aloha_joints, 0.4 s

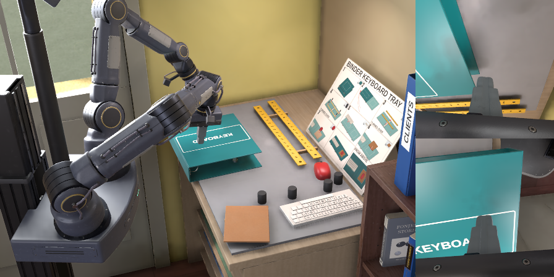R joints -30 71 43 65 -41 77 -37, 370 233 118, -18 11 -98, -92 -37 13, 0. L joints 40 7 -10 111 11 29 125, 363 503 123, 42 5 -91, -12 99 0, 0. Torso joints 478. Base. Camera 601 -1427 1111, -11 85 -51, 99 9 -6
[0.691, 0.118, -0.171, 1.940, 0.200, 0.511, 2.180, 0.00, -0.517, 1.232, 0.754, 1.137, -0.716, 1.345, -0.646, 0.00, 0.478, 0.000, 0.000, 0.000]

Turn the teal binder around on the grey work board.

[0.675, 0.199, -0.095, 1.853, 0.227, 0.605, 1.974, 0.00, -0.481, 1.135, 0.824, 1.527, -0.768, 0.937, -0.419, 0.00, 0.479, 0.000, 0.000, 0.000]
